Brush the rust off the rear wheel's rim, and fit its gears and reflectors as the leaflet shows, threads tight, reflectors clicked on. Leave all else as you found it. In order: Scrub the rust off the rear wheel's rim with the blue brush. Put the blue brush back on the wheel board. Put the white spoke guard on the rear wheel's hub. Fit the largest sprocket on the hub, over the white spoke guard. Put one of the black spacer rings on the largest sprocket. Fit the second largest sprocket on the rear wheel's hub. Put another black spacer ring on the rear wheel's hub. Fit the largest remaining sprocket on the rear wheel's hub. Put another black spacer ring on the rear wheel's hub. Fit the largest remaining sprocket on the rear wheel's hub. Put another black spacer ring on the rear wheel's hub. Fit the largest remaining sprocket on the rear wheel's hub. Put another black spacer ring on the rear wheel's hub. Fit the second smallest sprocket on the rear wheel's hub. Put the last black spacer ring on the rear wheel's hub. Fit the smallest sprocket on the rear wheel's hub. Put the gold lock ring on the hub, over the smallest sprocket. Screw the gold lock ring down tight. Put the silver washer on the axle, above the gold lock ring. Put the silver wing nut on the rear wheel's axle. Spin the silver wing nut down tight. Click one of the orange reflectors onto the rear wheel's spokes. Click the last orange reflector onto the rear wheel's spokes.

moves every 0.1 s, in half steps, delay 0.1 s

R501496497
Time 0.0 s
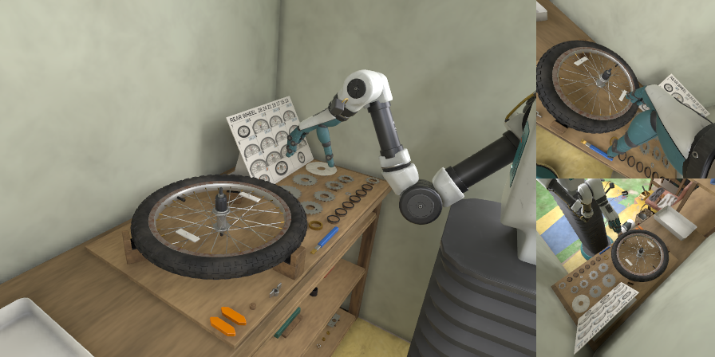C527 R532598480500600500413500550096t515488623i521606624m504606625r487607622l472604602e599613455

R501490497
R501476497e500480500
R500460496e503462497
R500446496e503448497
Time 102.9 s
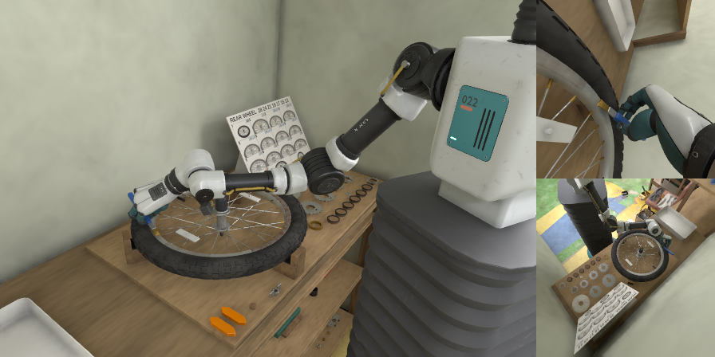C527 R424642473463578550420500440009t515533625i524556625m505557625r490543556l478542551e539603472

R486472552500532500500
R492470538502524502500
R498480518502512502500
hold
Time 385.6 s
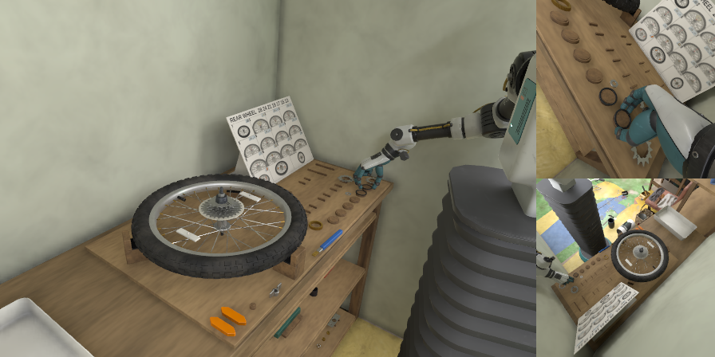C527 R604668579499600500400499510036t515523624i523573625m506574625r490541563l479539557e677581527

R489456494l501501498
R474450489500502500500i499490498r500500497l500500498
R452450483500504500500r500500497l500500498
R428450476500506500500
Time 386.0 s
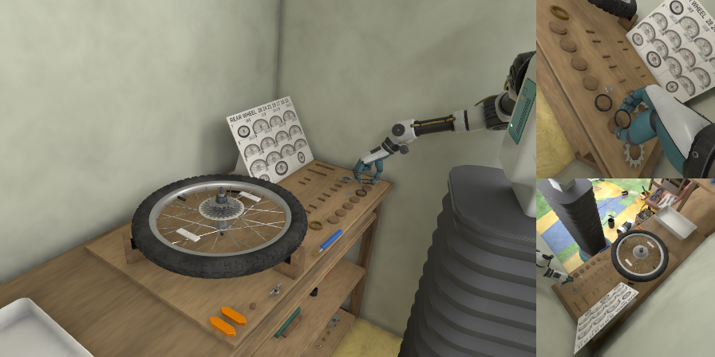C527 R601659578499600500401499511035t515522624i524572625m506573625r490540560l479540555e679576530

R409452472500508500500m499491497r500501497l500501498
R402450471500508500500
R405450471501508499500
R405450471503508500500t502518496r500501499l500501499
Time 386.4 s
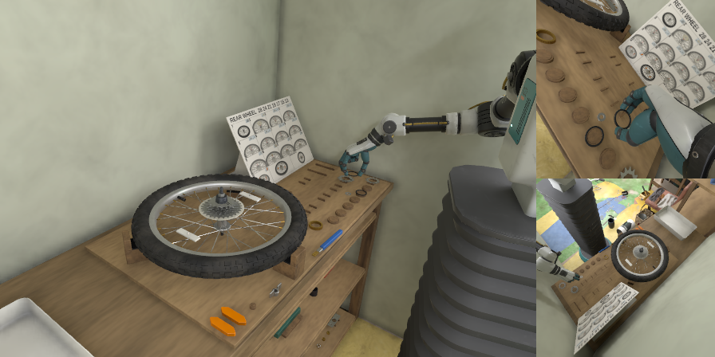C527 R582649573499600500401499516035t515522624i524572625m506572625r490541557l478541552e670586526

R407452472501510501500
R405450471500510500500
R408450471500508500500r499501499l500500499
R411454474500506500500
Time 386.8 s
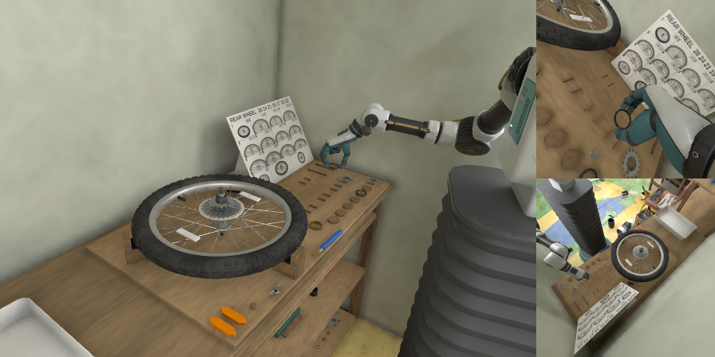C527 R562640567499600500403499523035t516522624i524572625m505572625r490542557l478542551e652597520

R422460476500506500500
R443468481500506500500
R467478487
R487490493
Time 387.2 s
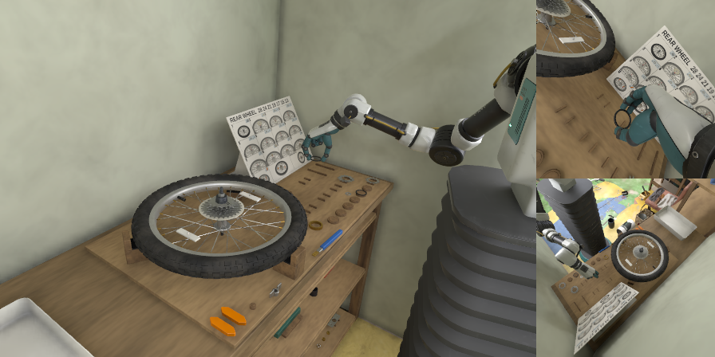C527 R547632563499600500404499527035t516522624i524572625m505572625r490543556l478541551e636600514

hold
Rt500518496m501492498
hold
hold
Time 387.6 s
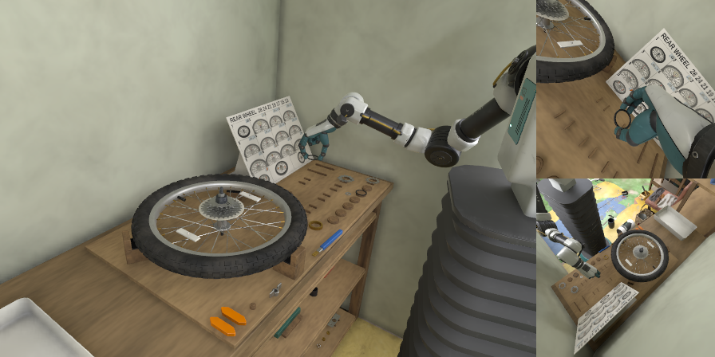C527 R546632563499600500404499527035t515522624i524572625m506572625r490543556l478541551e636600514

hold
R503496500
hold
hold
